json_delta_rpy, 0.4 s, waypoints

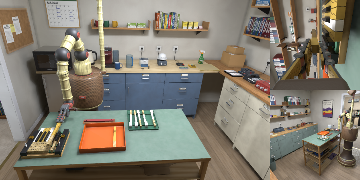R 618 -88 91, 100 0 -2, -2 -2 -100, 17. Base. Camera 1715 333 853, -90 10 -42, 10 99 2

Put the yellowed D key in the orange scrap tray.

{"arm": {"position": {"x": 31.3, "y": 89.5, "z": 29.3}, "rotation": {"roll": -21.8, "pitch": 3.3, "yaw": 3.4}, "grip": 0.08}}
